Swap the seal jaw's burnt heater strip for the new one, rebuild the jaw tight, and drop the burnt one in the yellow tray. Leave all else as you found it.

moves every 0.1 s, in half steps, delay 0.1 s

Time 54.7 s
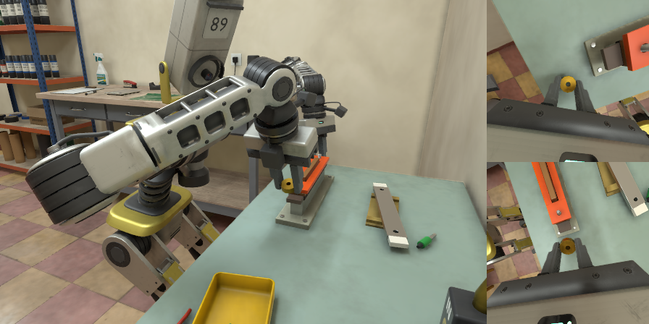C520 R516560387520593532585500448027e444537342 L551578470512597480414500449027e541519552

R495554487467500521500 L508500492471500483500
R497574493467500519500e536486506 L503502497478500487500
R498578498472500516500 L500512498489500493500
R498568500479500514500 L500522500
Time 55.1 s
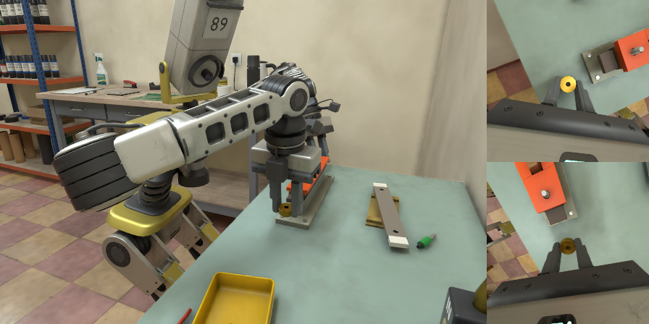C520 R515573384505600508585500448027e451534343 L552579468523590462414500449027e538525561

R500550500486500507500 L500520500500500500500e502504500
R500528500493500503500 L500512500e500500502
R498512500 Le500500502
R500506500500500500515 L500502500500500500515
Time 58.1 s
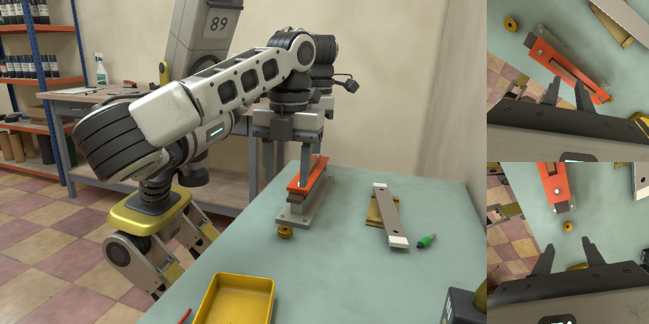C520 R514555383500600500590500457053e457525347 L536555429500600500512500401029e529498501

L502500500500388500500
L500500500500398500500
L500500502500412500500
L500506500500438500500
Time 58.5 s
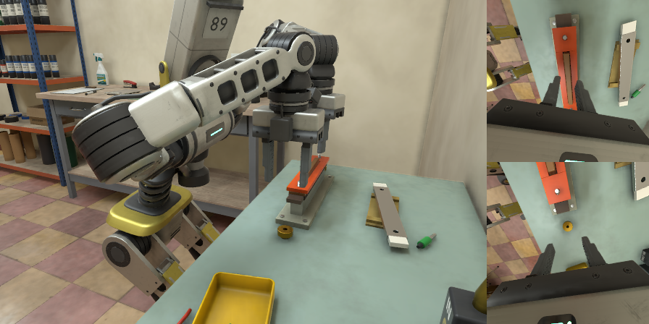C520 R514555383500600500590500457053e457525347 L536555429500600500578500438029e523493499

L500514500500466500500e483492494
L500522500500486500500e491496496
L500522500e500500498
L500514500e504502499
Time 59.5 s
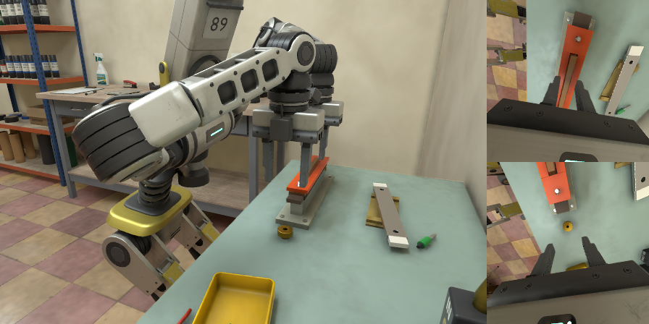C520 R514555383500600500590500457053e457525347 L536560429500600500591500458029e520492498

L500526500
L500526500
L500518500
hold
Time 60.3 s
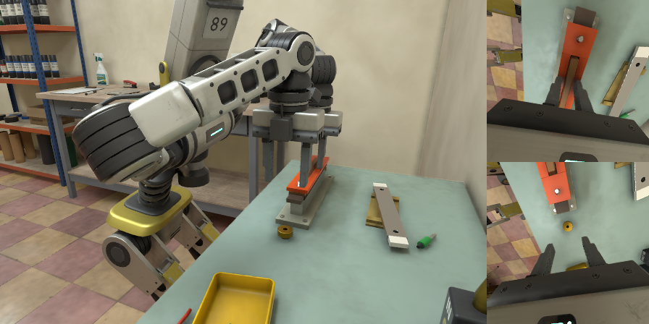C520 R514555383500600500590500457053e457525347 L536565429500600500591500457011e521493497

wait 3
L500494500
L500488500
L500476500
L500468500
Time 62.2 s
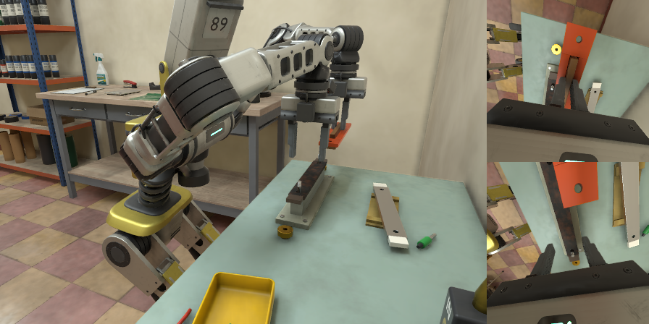C520 R530555415499600500591500457053e482513363 L558549456500600500591500457011e529494522

R528504559 L540498552
R517510535 L522498530
R507524514 L508498510
R502536502
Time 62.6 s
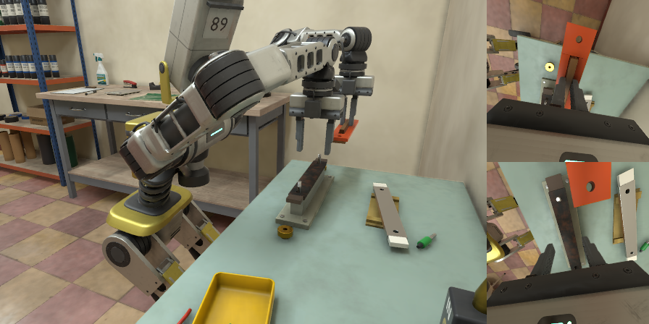C520 R536557429499600500590500457053e491511374 L567550468500600500590500457011e532498531

R498530500
R500514500
R500504500 L500498500
hold
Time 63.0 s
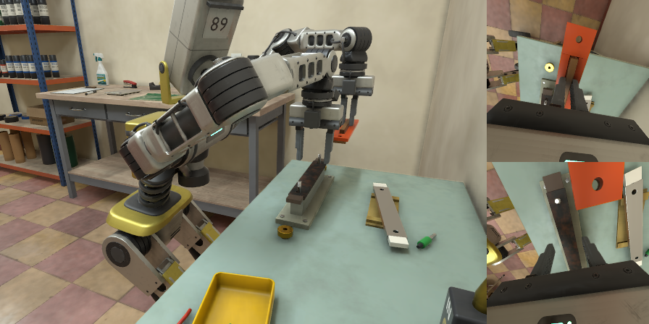C520 R537562429500600500591500457053e492513373 L567550468500600500591500457011e532498531

hold
hold
R500508500
R500518500
R500532498
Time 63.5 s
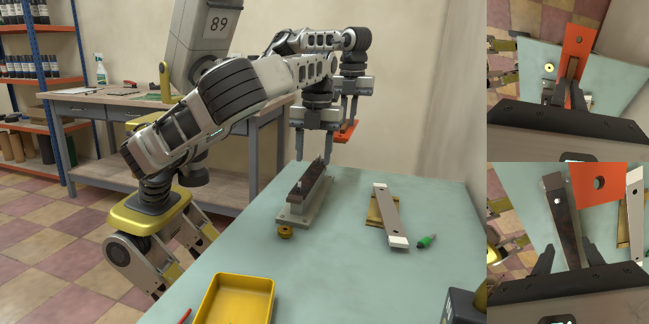C520 R536563429500600500591500458053e492514373 L567550468500600500591500457011e532498531

R500540500
R500536500
R500522500
R498510500
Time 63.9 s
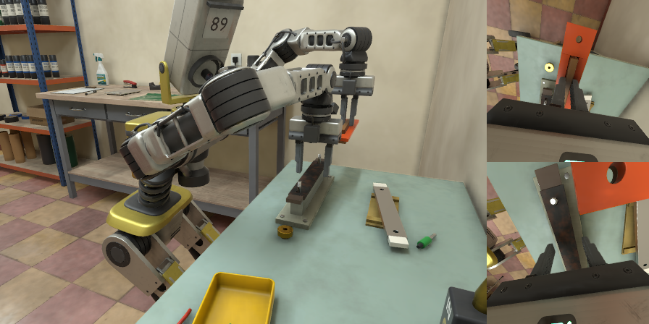C520 R537570429500600500590500457053e493517371 L567550468500600500591500457011e532498531

hold
hold
R500500500500500500460
R500500500500500500460
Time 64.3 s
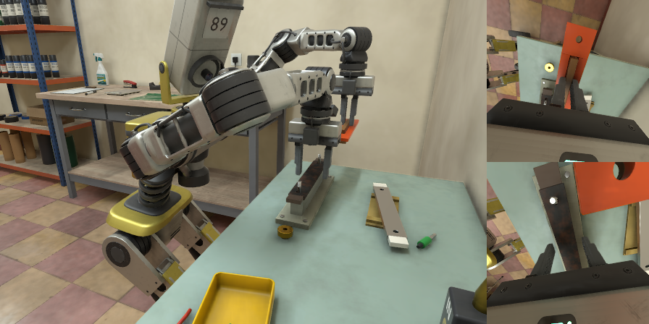C520 R536571429500600500591500458053e493517371 L567550468500600500591500457011e532498531

R500500500500500500460
R500500500500500500490
R500500500500500500490
R500500500500500500490
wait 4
R500494500
R500486500
R500474500
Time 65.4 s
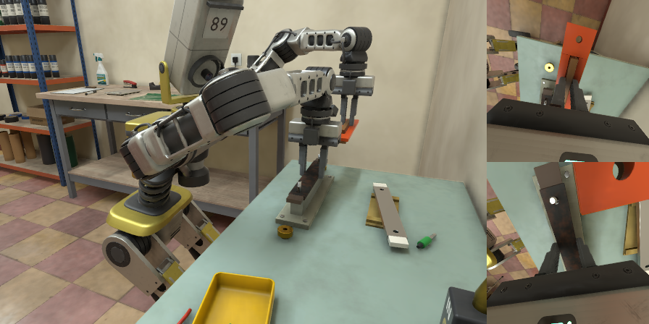C520 R536571429500600500591500457033e493517371 L567550468500600500591500457011e532498531

R500464502
R500458502
R498458500e492478508
R496466501e490480506
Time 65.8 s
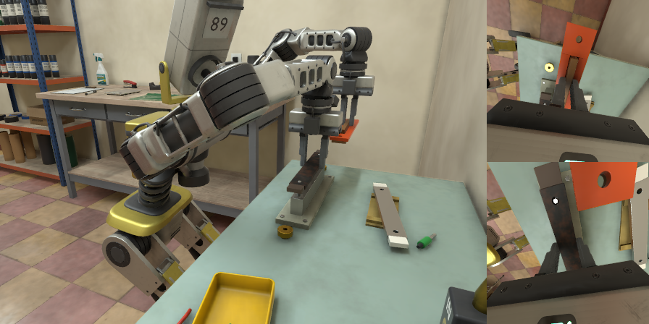C520 R536565429500600500591500457033e493515372 L567550468500600500591500457011e532498531

R486474507
R463486518
R440496530
R429508533
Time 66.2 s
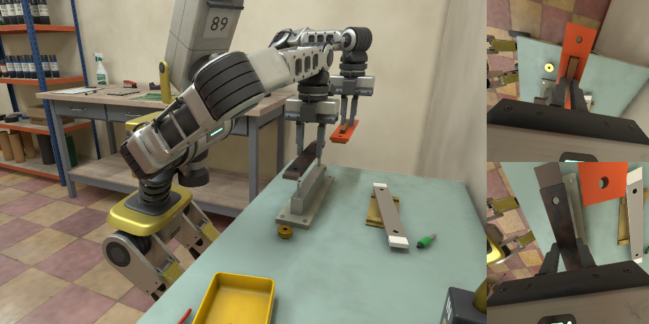C520 R533559431500600500591500458033e490511373 L567550468500600500591500457011e532498531

R431524532
R454548523e499502496
R477570509e507514495
R493582503
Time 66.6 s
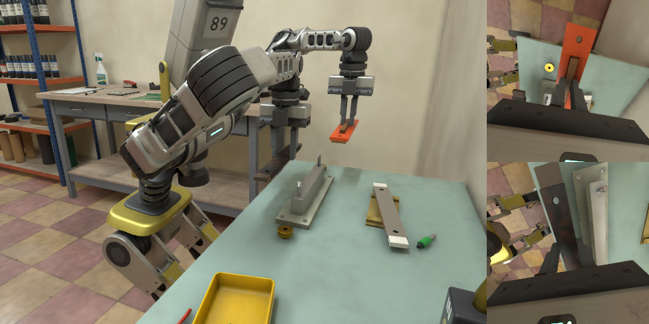C520 R520564437500600500591500458033e489510372 L567550468500600500591500457011e532498531

R498580500
R500562500
R500540500
R500522500
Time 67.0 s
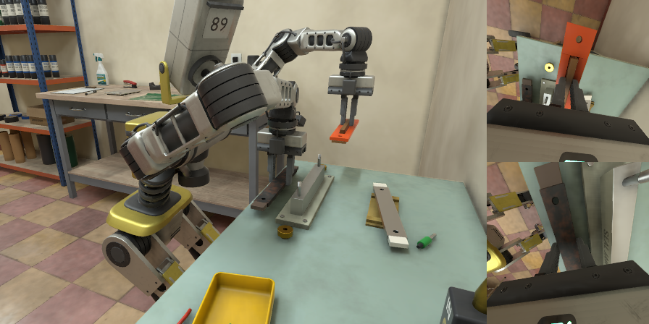C520 R519580437500600500591500457033e492516371 L567550468500600500591500457011e532498531

R500510500
hold
R500500500500500500515
hold
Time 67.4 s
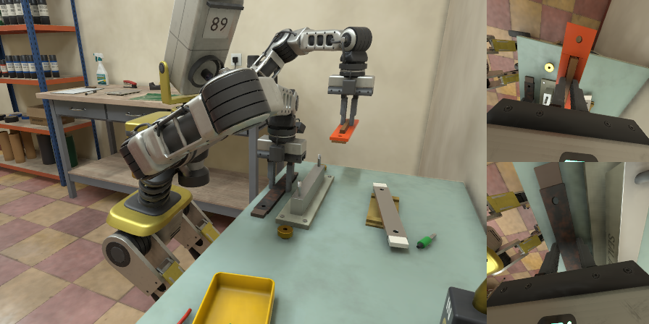C520 R519584437500600500591500457033e493517371 L567550468500600500591500457011e532498531

hold
hold
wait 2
R498486500
R498468500
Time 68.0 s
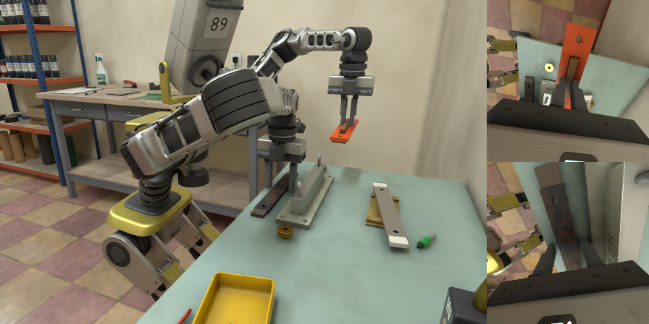C520 R519583437500600500590500457048e493517371 L567550468500600500591500457011e532498531

R500440500
R502418500e478466505
R504408499e475462509
R510410494500498500500
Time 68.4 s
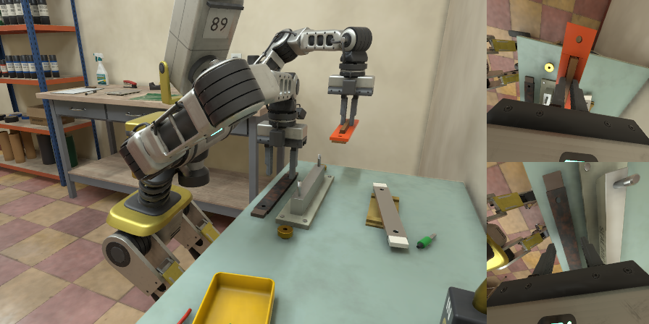C520 R519574437500600500590500457048e490513371 L567550468500600500591500457011e532498531

R533430481500496500500
R556454468500494500500
R577480456498492500500
R591496449498492500503
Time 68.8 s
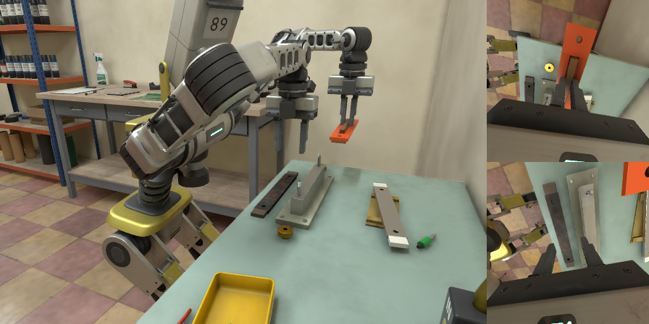C520 R525556434500600501592500460048e488510372 L567550468500600500591500457011e532498531

R596502448500492500500
R596502446500492500500e528518514
R596500446498490500500e530514523
R596500448498490500500e534516530
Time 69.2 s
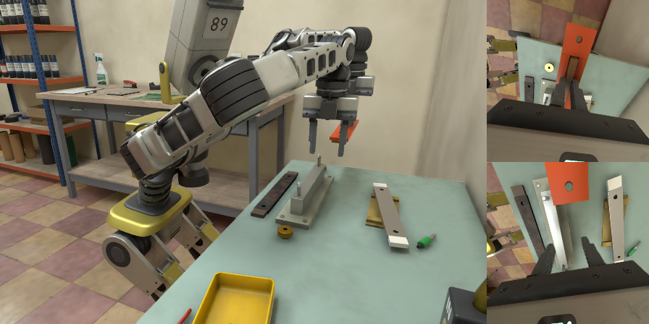C520 R545556422499600501594501465051e494514374 L567550468500600500591500457011e532498531

R596502448498492498500e539520537
R593502449498492498500e539522546
R577502460500492498500e537518547
R554504471
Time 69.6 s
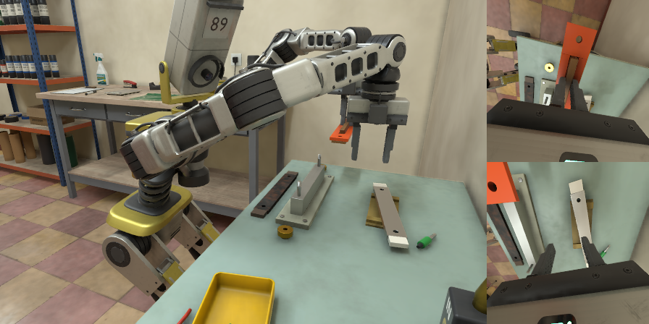C520 R565556411499600500596501472051e502518382 L567550468500600500591500458011e532498531

R528518484498498498500
R512534494
R502550500
R500552500
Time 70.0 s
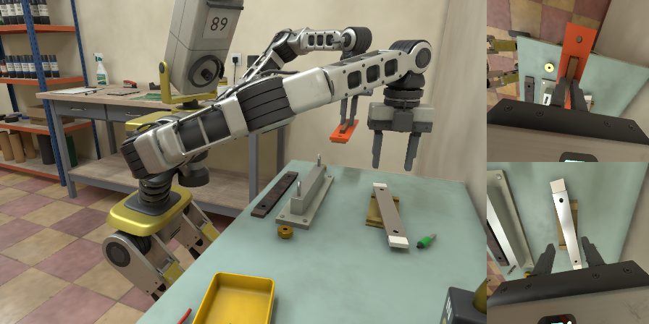C520 R572560407500600500597500474051e506522386 L567550468500600500591500457011e532498531

R500536500500500500500
R502516500
hold
hold
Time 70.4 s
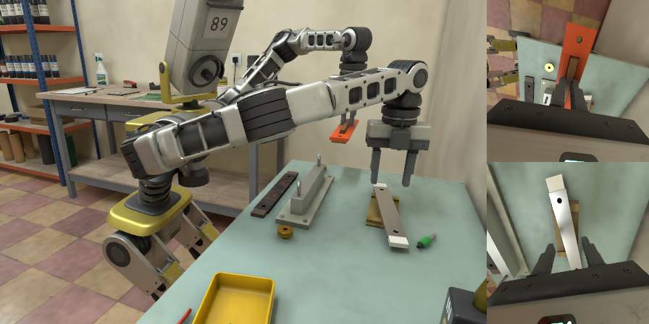C520 R573567407500600500597500474051e506525383 L567550468500600500591500457011e532498531

hold
R500508500
R500520500
R500536500
R500546500
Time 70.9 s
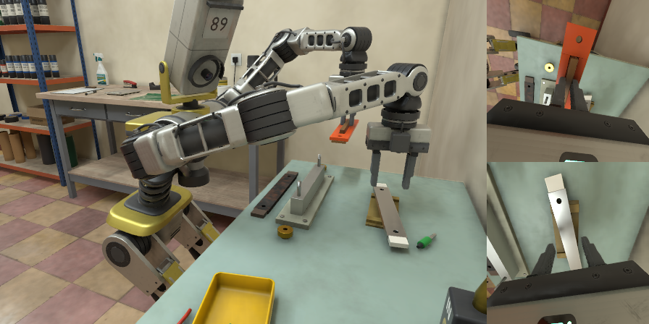C520 R573569407500600500597500474051e506526382 L567550468500600500591500457011e532498531

R500548500
R500542500
R500526500
R500512500
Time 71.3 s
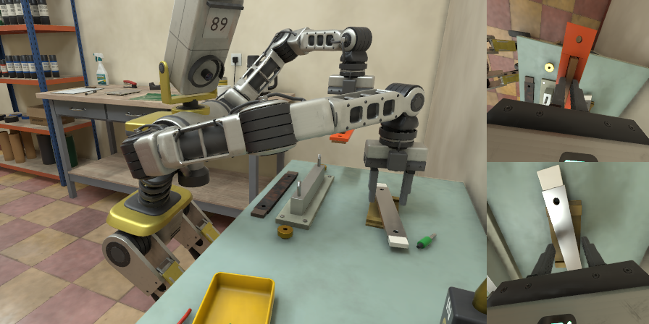C520 R573578407500600500597500474051e506530380 L567550468500600500591500457011e532498531

hold
hold
R500500500500500500460
R500500500500500500460
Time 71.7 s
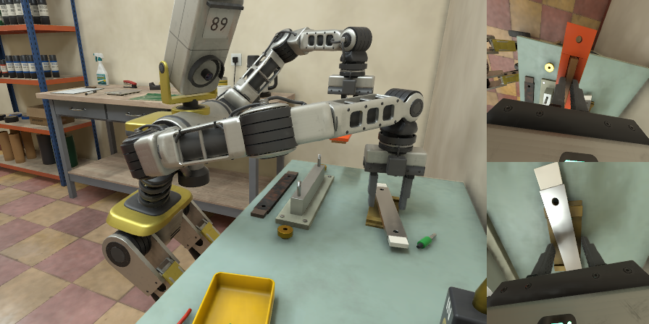C520 R573581407500600500597500474051e506531380 L567550468500600500591500457011e532498531

R500500500500500500467
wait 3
R500486500
R500468500
R498436502
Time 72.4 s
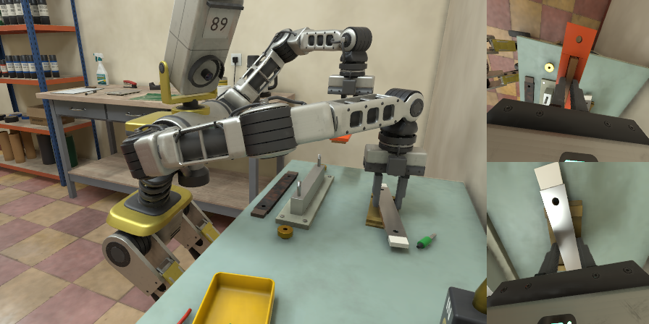C520 R573580407500600500597500474033e506530380 L567550468500600500591500457011e532498531

R495416503
R479414512500502500500
R459430526500506500500
R434454539500510500500e466462476
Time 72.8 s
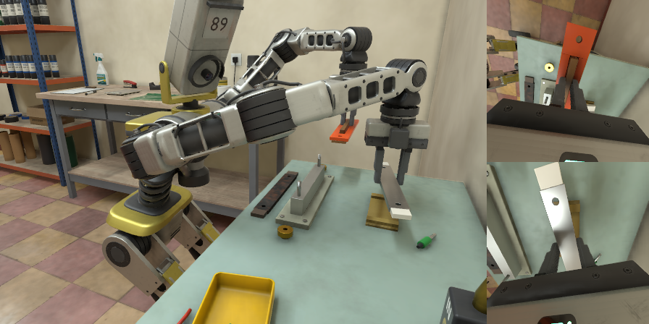C520 R572567407500600500597500474033e505524382 L567550468500600500591500457011e532498531

R415478549500512500500e461468465
R408494553500512500500e461474465
R407498557500512502500
R410500556500512502500
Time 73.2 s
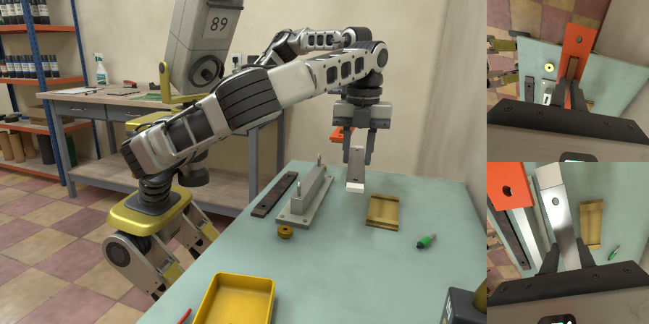C520 R557559416501600500594499467033e497517376 L567550468500600500591500457011e532498531

R417500549500512500500
R439502534502508500500
R465506521502504502500
R485512511
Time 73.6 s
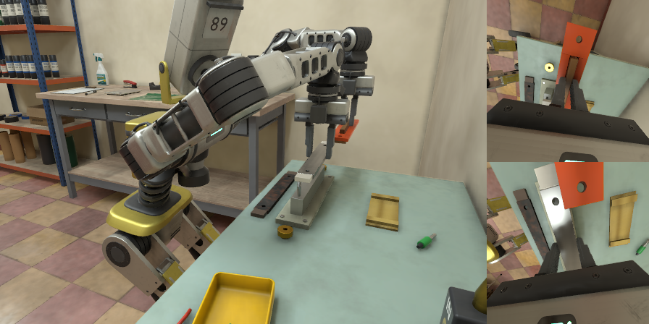C520 R538559428501600500591499459033e492513373 L567550468500600500591500457011e532498531

R497516505500502500500
R500514500
R500508498500500500500
R500502500
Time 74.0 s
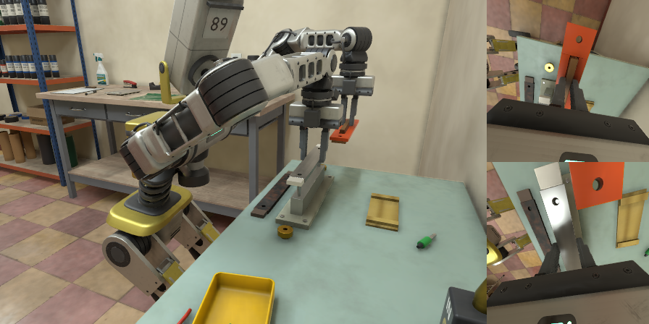C520 R536562429500600500590500457033e492514372 L567550468500600500591500457011e532498531

hold
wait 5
R500502500
R500506500
R500512500
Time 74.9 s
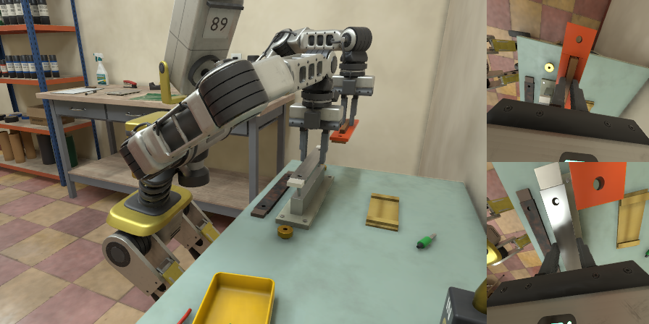C520 R536562429500600500591500458033e492514372 L567550468500600500591500457011e532498531

R500514500
R500516500
R500514500
R500510500
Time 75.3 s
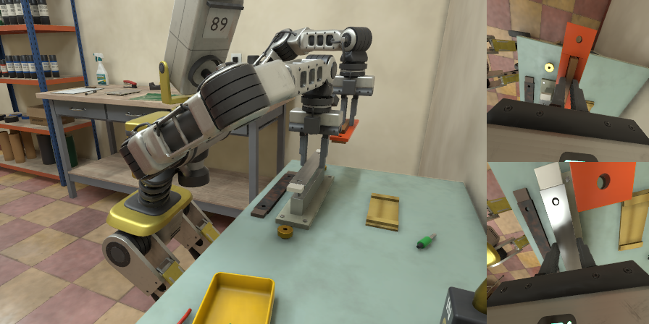C520 R537565429500600500591500458033e493516372 L567550468500600500591500457011e532498531

hold
hold
R498500500
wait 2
R500502500
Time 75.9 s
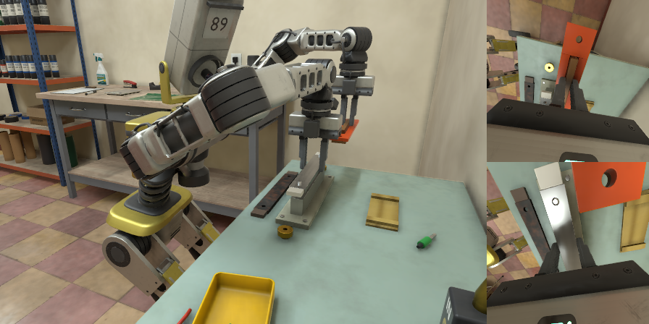C520 R536567429500600500591500458033e493516371 L567550468500600500591500457011e532498531

R500506500
R500512500
R500516500
R500514500e500500500
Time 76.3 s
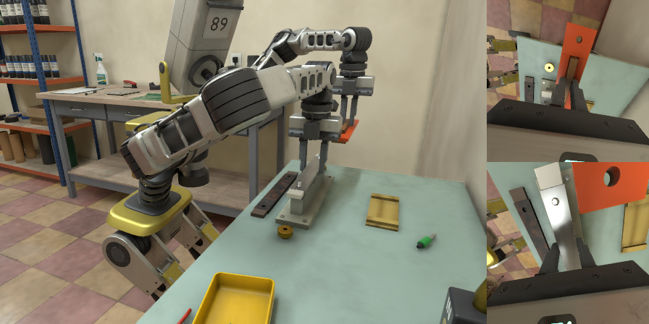C520 R536569429500600500591500458033e493517371 L567550468500600500591500457011e532498531

R500510500e498498500
R500504500
R500502500500502500517
hold
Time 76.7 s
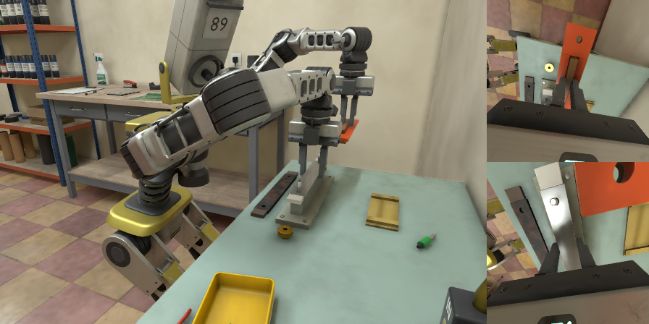C520 R536571429500600500591500458033e494517371 L567550468500600500591500457011e532498531

R500502500500500500500
hold
hold
hold
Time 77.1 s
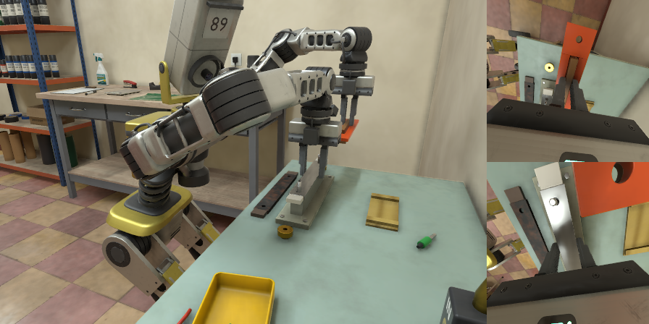C520 R537571429500600500590500457042e494517371 L567550468500600500591500457011e532498531

hold
hold
R500484500
R498466500 L498498498
R497444495 L490500488
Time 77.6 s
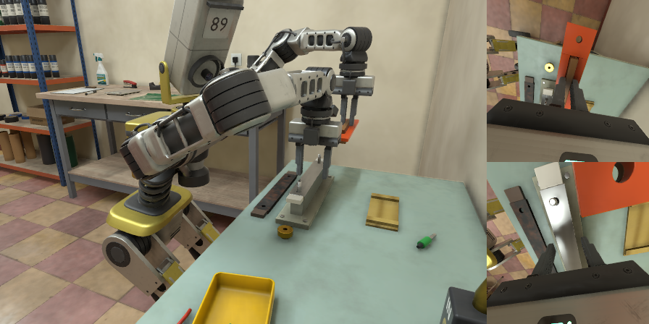C520 R537570429500600500590500457050e493517371 L567550468500600500591500457011e532498531

R493432486 L479502473
R481442459 L462506450
R469462436 L446508431
R460482415e437506441 L434510418
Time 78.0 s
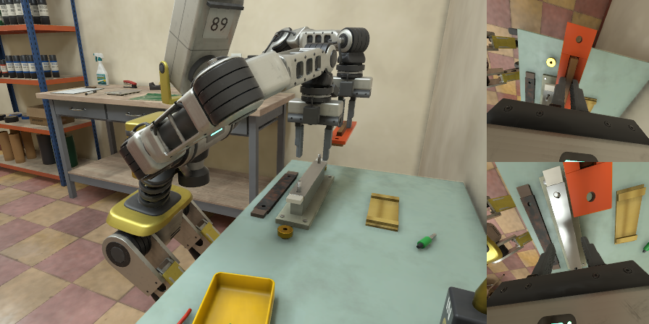C520 R535558425500600500590500457050e489513370 L563551463500600500591500458011e531497527

R455496406e428516437 L433512415
R452500401e426526436 L433512415
R453500399e425532442 L435510416
R454500402e425532450 L438510421498500500500
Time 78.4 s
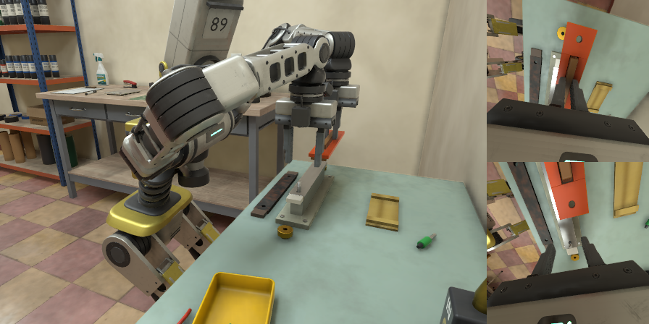C520 R525556406500600500590500457050e475517357 L549553445500600500591500458011e529494514

R455502406 L444510428
R464500424 L462510450
R475498445 L479510473
R488498473 L492512492
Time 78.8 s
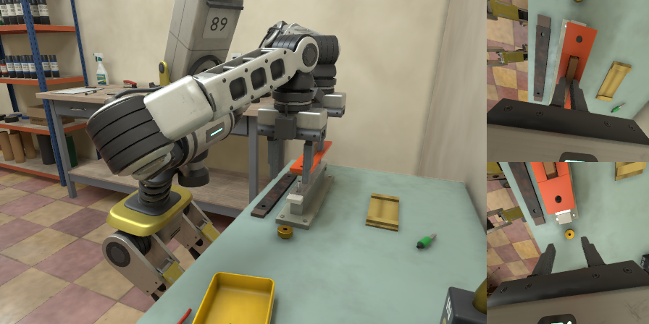C520 R516556386500600501590500457050e460524348 L537556430500600500590500457011e525494501

R496500491 L498512498
R498500498 L500510500
R500500500
hold
